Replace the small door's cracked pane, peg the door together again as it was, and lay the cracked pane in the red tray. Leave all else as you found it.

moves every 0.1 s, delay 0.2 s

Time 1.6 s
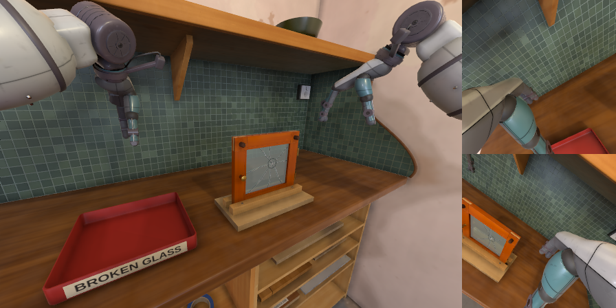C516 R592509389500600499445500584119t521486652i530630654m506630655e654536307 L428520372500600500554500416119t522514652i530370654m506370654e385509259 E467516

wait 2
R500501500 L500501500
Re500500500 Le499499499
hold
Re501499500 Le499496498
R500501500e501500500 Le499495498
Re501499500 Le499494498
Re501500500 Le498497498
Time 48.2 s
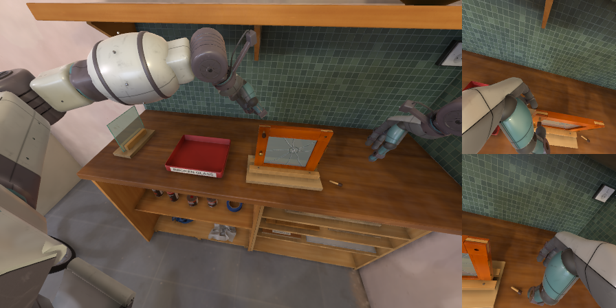C543 R620591358479598507546504589061t522517653i530599655m506598654e665558225 L524570374568571482517461410029t524476634i524406639m508446593e380542339 E522543

R470476516503494507500t500499500i500501500 L486501498487489498500i500503500
R464480519503494507500 L487502498487490498500t500501500i500502500
R460486519503494507500 L490504497487490498500t500498500i500501500
R459488519503494506500e492502526 L493506497486489498500t500495499i500504498m500500498
R457493516503494506500 L497509498486489498500t500499500i500501500m500500499
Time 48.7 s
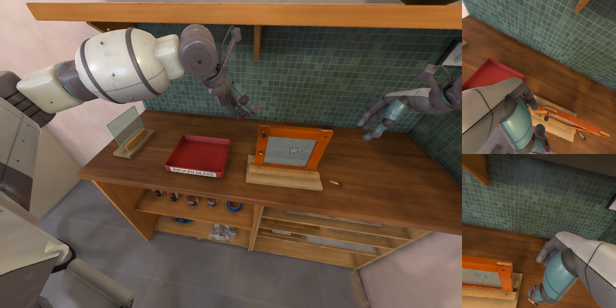C543 R604574365465593508533504594058t521519653i530597655m506597654e662557236 L517571372576562479532437429021t524472633i525415635m508446593e375543336 E522543

R455497514502495506500 L500512499487489498500t500499500m500500501
R454503512502495506500 L504515499487489498500t501495499i501504499m500500499e504503503
R453503511503495506500 L507516500486490497500t500499500i500499500m500500501e505503504
R453505509503496505500 L509517500486490497500
R453507509502496505500e488510522 L509518500487489498500m500500501
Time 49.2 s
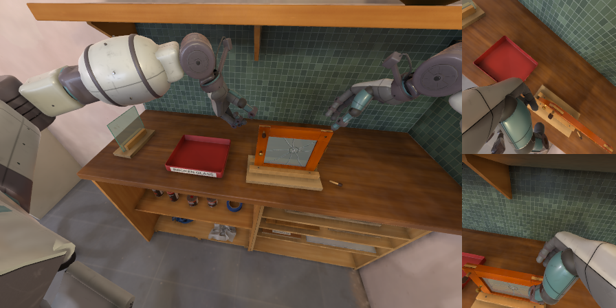C543 R582572372456589508524503597058t522519653i530597655m506597654e658560248 L517576371582554481540422453016t524468633i526417635m508446592e375544336 E522543

R454506509502495505500 L508517499487489498500
R456506508502495505500 L508515499488490498500
R461507506502496505500 L507514500490492498500
R469504505502497504500 L506511499492493498500
R479502504 L504507499494495499500
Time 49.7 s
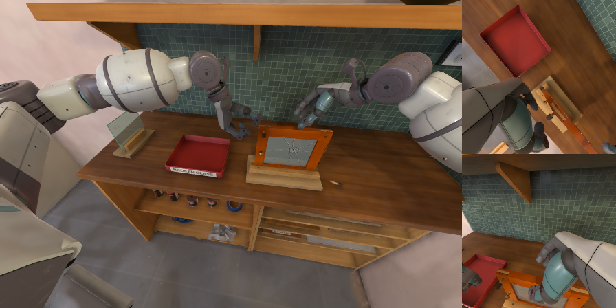C543 R557575377447585507515501599058t522519653i530597655m506597654e651566260 L521584371588546485543412482017t524468633i526415635m508446593e378548338 E522543

R487502502501499502500 L503504499496497499500
R494501501 L501502500
hold
L500500500
hold
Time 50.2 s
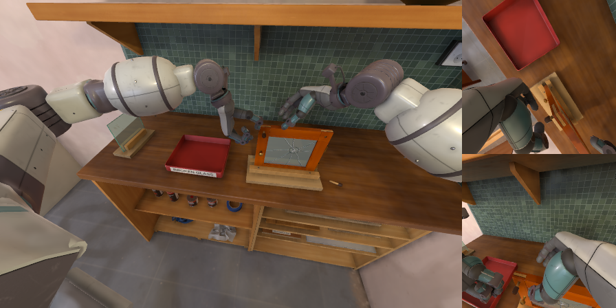C543 R546576378443582507512500599058t522519653i530597655m506597654e647570265 L523588371590542488542409494017t524468633i526415635m508446593e379550339 E522543

R500501500t500501500i500499500m500499500
R500504500t500505500i500495500m500495500 L501500501
R499507500 L502501501
R498513501t500505500i500495500m500495500e500502499 L504502502
R496517501t500504500i500495500m500495500 L506503503
R493519501t500504500i500495500m500495500 L506504503
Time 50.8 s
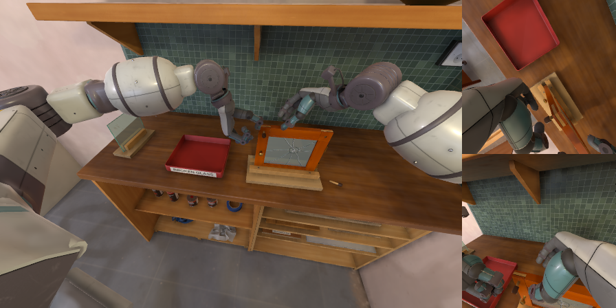C543 R546578379443582507512500599051t522522653i529593655m506593654e647570265 L524588371590542488542409494017t524468633i526415635m508446593e380550339 E522543

R490518501499500500500t500504500i500495500m500495500 L506504503
R491514501t500504500i500495500m500495500 L506503502
R493510501t500504500i500495500m500495500 L506502501
R496506500t499505500i500495500m500495500 L505503500
R499503500t499505500i500495500m500495500 L505503500
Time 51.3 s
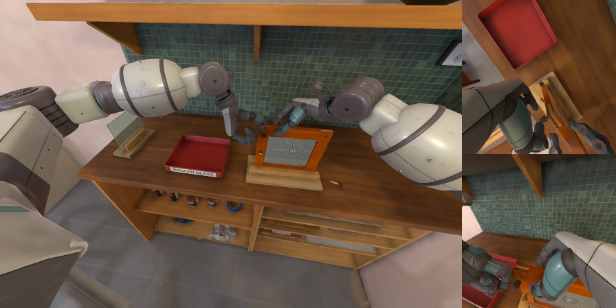C543 R542586379443582506512501599037t522528653i529586655m506585654e645574265 L527590372590542488542409494017t524468633i526415635m508446593e383551341 E522543

R500501500t500505500i500494500m500495500 L505502500
Rt500505500i500494500m500495500 L505502499
Rt500505500i500494500m500495500 L505502499
Rt500505500i501500500m499500500 L505502499
Rt500505500m500501500 L504502499
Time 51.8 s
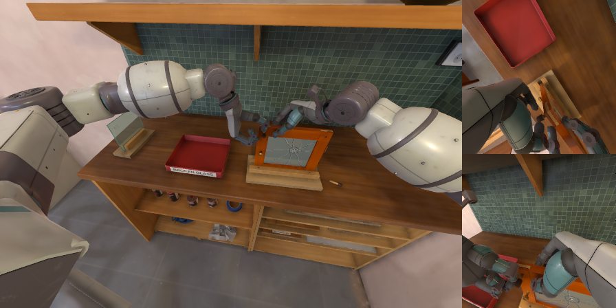C543 R541588379443582506512500599022t521536653i529578655m506578655e645575266 L530591372590542488542409494017t524468633i526415635m508446593e385552342 E522543

Rt500507498i500493498m500497499 L504502499
Rt502525491i499479493m501489496 L503502499
Rt505541480i499468486m501482492
R500502500t507547475i499464483m501481491 L501501500
R500503500t507547475
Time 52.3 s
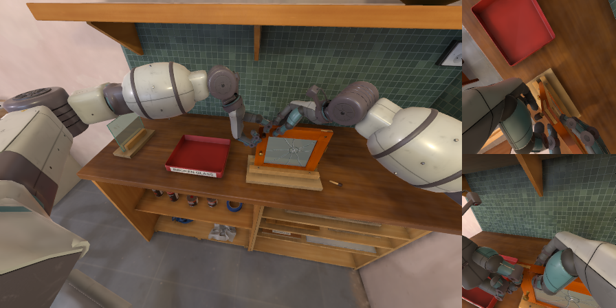C543 R541588379443582506512500599015t521541653i530576655m506576655e645575266 L532592372590542488542409494017t524468633i526415635m508446593e387553343 E522543

R500505500
R500507500
R500508500
R500508500 L500500501
hold
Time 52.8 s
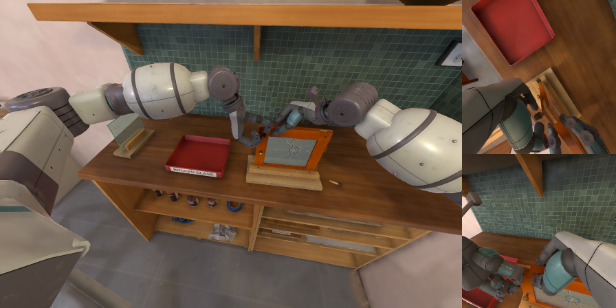C543 R541589380443582507512500599013t522542652i530575655m507575654e645576266 L532592372590542488542409494017t524468633i526415635m508446593e387553344 E522543

hold
hold
hold
L501498502
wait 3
Lt500497500i500503500
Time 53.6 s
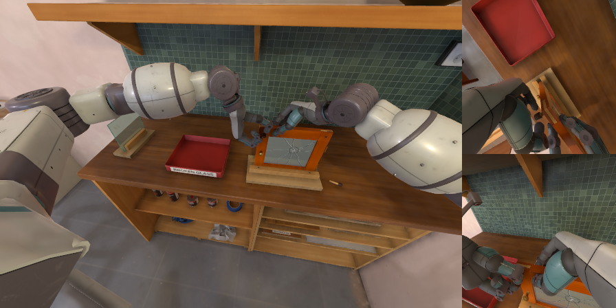C543 R542589380443582507512500599013t522542652i530575655m507575654e645576266 L533592372590542488542409494017t524468633i526415635m508446593e387553344 E522543

Lt500496500i500504500
Lt500496500i501504500
Lt500497500i501504500
Li501504500
Lt500498500i500504500
Lt500498500i500504500
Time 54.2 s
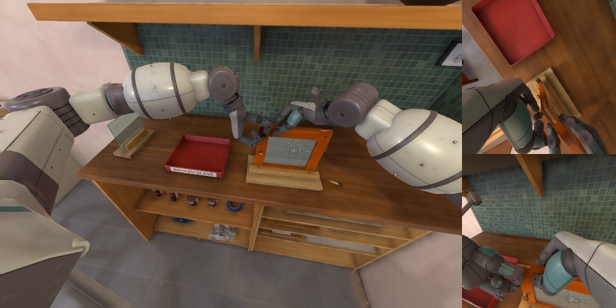C543 R542589380443582507512499599013t522542652i530575655m507575654e645576266 L533592372590542488542409494010t524464633i527421635m508446593e387553344 E522543

Lt500497500i500504500
Lt500497500i501504500
Lt500496500i500500501
Lt500496500i500499500
Lt500496500
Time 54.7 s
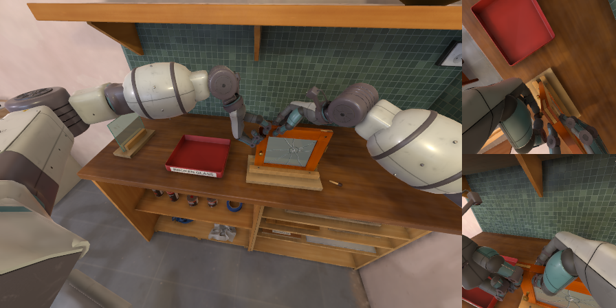C543 R542589379443582507512499599013t522542652i530575655m507575654e645576265 L532592372590542488542409494004t524460633i527426635m508446593e387553344 E522543

Lt500496500
Lt500497498i500505498m500500499
Lt502487492i503516492m500500497
Lt503477486i505524485m500501496
Lt504474484i506526483m500500496
R500508501 L500500501t504473483i505527482m500500496
L500500499m500500496
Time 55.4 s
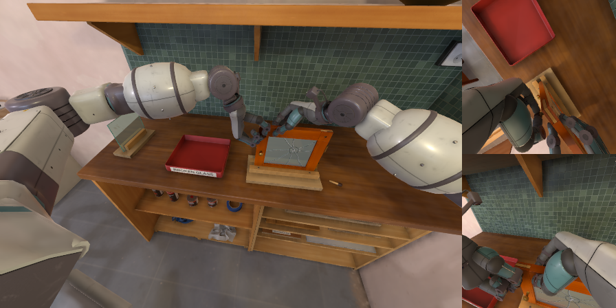C543 R542589380443582507512499599013t522542652i530575655m507575654e645576266 L533592372590542488542409494000t525455632i527427635m508446590e387553344 E522543

R500508502 L500501497m500500496
L500501496m500500496
R500508502 L500501495
L499501494m500500496
R500508502 L499501493
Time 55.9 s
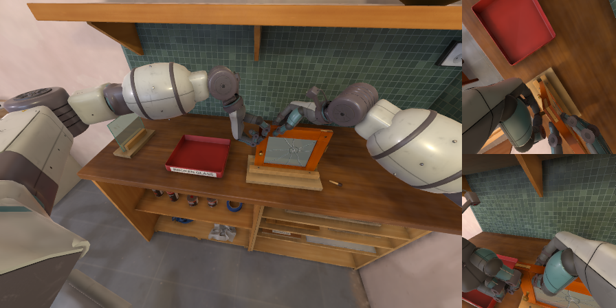C543 R542589380443582507512500599013t522541652i530574655m507575654e645576266 L532592371590542488542409494000t525454632i528428635m508446583e387553344 E522543

L499501492
L499501491m500498498
R500507502 L499501490
R500505501 L499501489499500500500
R500503500 L499501486
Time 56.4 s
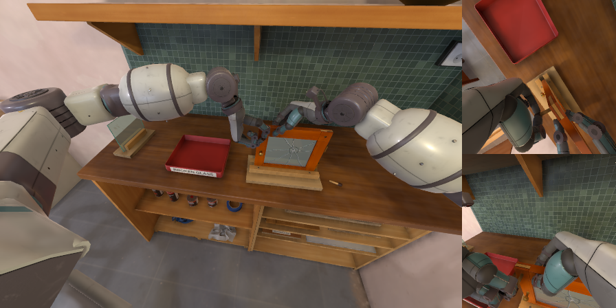C543 R541589380443582507512500599013t522541653i530574655m507574654e645576266 L532592368590542488542409494000t526454632i528428635m508445579e386553343 E522543

R500501499 L499501485e496496498
R500500499 L499500490
R500499500 L500500494
L500501497
R500499499
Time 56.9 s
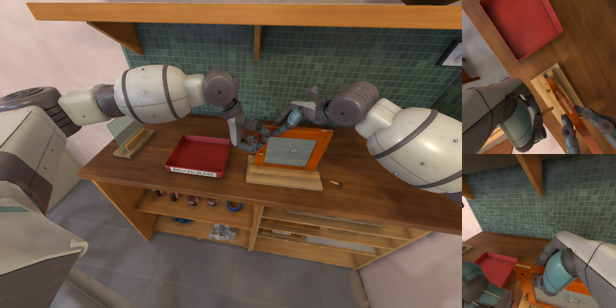C543 R541588379443582507512500599013t522541652i529574655m507575654e645575265 L531592362590542488541409494000t526455632i528428635m508444578e384552341 E522543

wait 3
L500501499
hold
L499502498
L499503498
hold
L500501499
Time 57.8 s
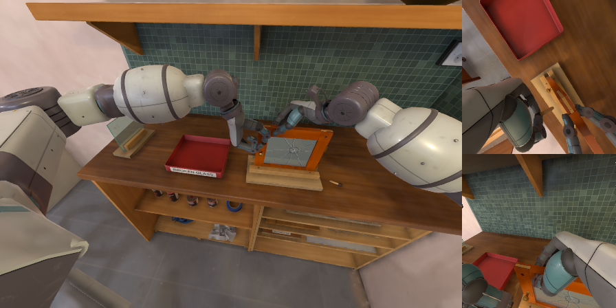C543 R541588379443582507512500599013t521541652i529574655m507575654e644575265 L531592361590542488542409495000t526455632i528428635m508444578e383552341 E522543

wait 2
R500499499t503528490i500480493m500490496 L498501499501501501500t502475484i505526482
R500498499t500503500i500498500m500499500 L496502500502503502500t501478487i504523485
R500497499t500499500i499500500m500501500 L494503501503505503500t501482490i504519488m500500499
R500495499i499500499 L491503501504507504500t501486493i503516491
R503495499t500500499i500500499m500500499 L487504502506510506500t501490495i503513493
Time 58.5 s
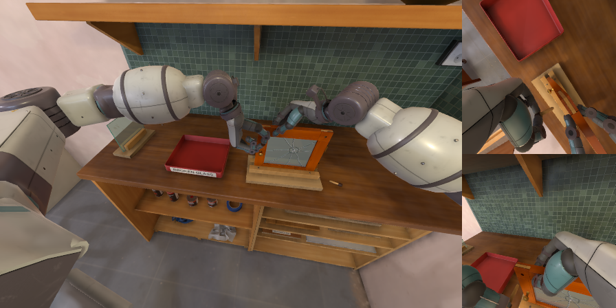C543 R541588379443582507512500599015t521540653i530575655m506575655e644575265 L530593361589543487543410492000t525455632i528428635m508444578e383552341 E522543

R507497499t500500499i500500499m500500499 L485505502508512507500t500492496i500510494
R514500498t500496499i500503499m500504499 L484506502508513508500t500493497i497509495
R520501497t500492500i500508500m500508500 L484506502508513508500i500508495m500500501
R523502497t500490501i501511500m500511500 L484506502508513508500t501494497
R524502497e510496485 L484506502509514508500
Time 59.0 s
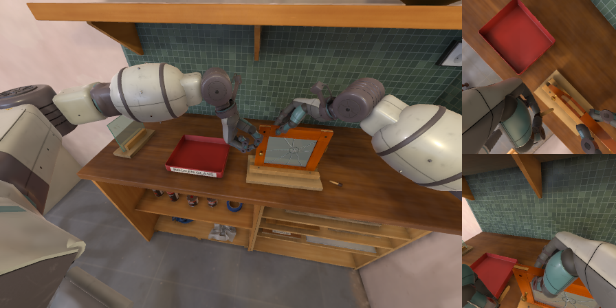C543 R544586379443582506512500599020t521537652i529578654m506578654e646574264 L523595362580555476549417473000t524456633i527428635m508444578e382550340 E522543

R524502497e510495484 L484506503509514509500t501494498i501507496
R523502497i500501500m500501500e509497485 L485507504509514509500t501494498
R523502497e508498485 L489510505509514508500
R524503498 L492513505508513508500
R524501498 L494513507509513508500
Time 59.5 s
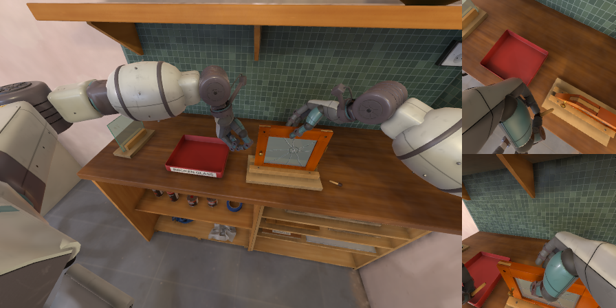C543 R557587378443582507512500599040t521528653i530588654m506589654e651573256 L513599363563570468550431448000t524456632i527428635m508444578e381548340 E522543

R524502497 L496516508509514509500
R522502497 L497517508509514509500t501495498
R520501498 L498517508509513508500
R515501498 L497518508509513508500e508499505
R510501499 L497518508509513508500
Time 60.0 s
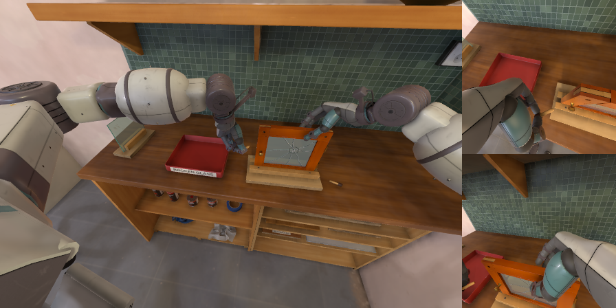C543 R569588376443582506512500599041t521527653i530588654m506589654e654572249 L509608367543584466543448426000t524456633i527428635m508444578e384548342 E522543

L497517508509514508500
L497518508508514508500
L497518508509513508500
R500500500 L497518507509513508500
L497518507509514508500
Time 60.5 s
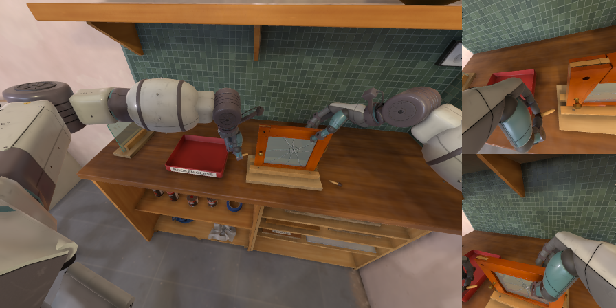C543 R574588376443582506512501599041t521527653i530588654m506589654e656572247 L506619372519594473526469409000t524456633i527428635m508444578e389550345 E522543

R500500499501500500500 L497518507509514508500
L497518507509513508500e505501503
R500500500 L497518507509513508500e505501503
L497518507509513508500e504503502
L497518506508513507500e503505501
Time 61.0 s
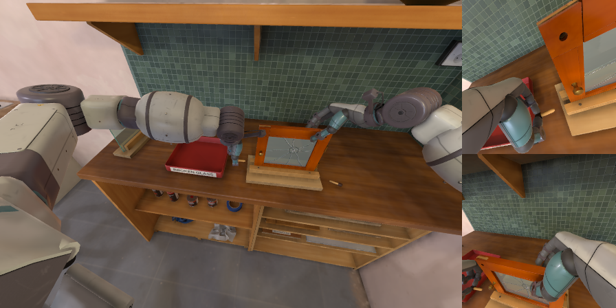C543 R574588376443582507512500599041t521527653i530588654m506589654e656572246 L504629376499599487505487401000t524456633i527428635m508444578e392551347 E522543

L497518505507511506500e502505501
L497517504506508505500e502505500
L499516503504506503500e502505500
L499514502502504502500
L499516500501502501500
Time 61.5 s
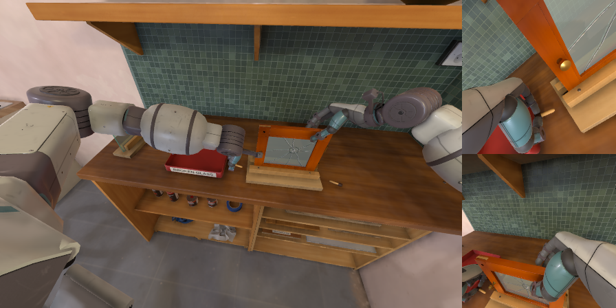C543 R574588376443582507512500599041t521527653i530588654m506589654e656572246 L502637379486599500487498401000t524456633i527428635m508444578e393553347 E522543

L500512500
L500510500
L500509499
L500506499
L500503500
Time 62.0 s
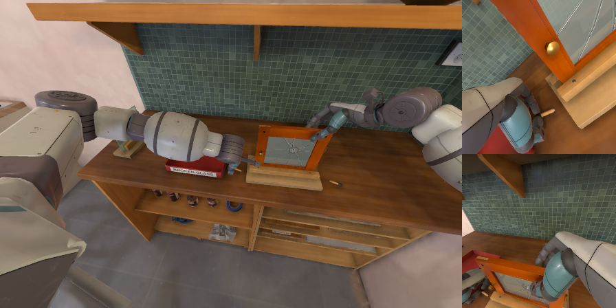C543 R574588376443582507512500599041t521527653i530588654m506589654e656572246 L502644380484599503484500401000t524456633i527428635m508444578e394556347 E522543

hold
hold
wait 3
L500499501
hold
hold
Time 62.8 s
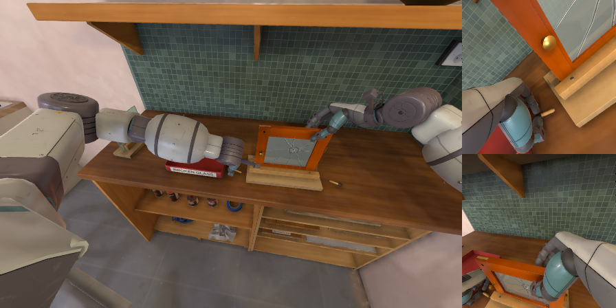C543 R574588376443582507512500599041t521527653i530588654m506589654e656572246 L502646380485599503484500401000t524456633i527428635m508444578e394557347 E522543

hold
Lt501497499i501503498
Lt500499500i500501500
Lt500501500i500499500
Lt500501500
Lt500502500i500499500
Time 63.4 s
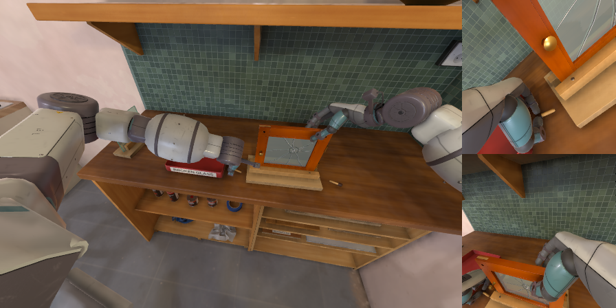C543 R574588376443582507512500599041t521527653i530588654m506589654e656572246 L502646380485599503484500401001t524457633i527427636m508444578e394557347 E522543

Lt500503500i500496500m500501504
Lt500507500i499493500m500500507
Lt500508500i499492499m500500507
Li499494500m500500507
Lm500501506
